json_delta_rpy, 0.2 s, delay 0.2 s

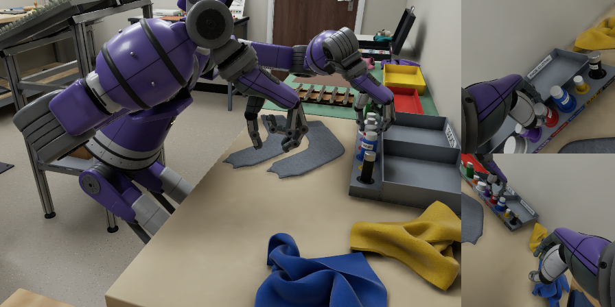R 391 -379 184, 0 0 -100, 97 22 0, 32, tips 15 23 125, 23 70 125, 6 70 126, -10 41 66. L 590 -19 87, 3 3 -100, -96 26 -2, 23, tips 15 -27 125, 24 -66 125, 7 -66 126, -10 -43 56. Base. Camera 473 -967 455, -23 86 -45, 97 26 0

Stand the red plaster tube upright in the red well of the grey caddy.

{"right": {"grip": 0.33}, "left": {"position": {"x": 0.1, "y": 0.0, "z": -0.4}, "grip": 0.09}}
